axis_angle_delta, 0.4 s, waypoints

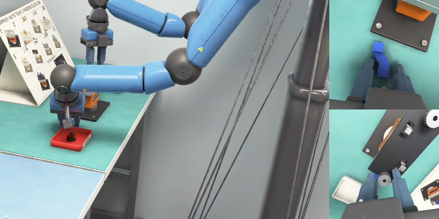R 558 -53 1000, 0 0 -100, 71 70 0, 28. L 568 142 880, 10 -56 -82, -98 -17 1, 34. Base. Camera 120 1462 1541, 11 -91 -39, -98 -17 12

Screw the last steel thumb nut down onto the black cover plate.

right position: 0.0 0.0 0.1; rotation: 0.04 0.24 -0.97 0.2; gripper: 0.0
left position: 0.0 0.0 0.0
base: 0.0 0.0 0.0
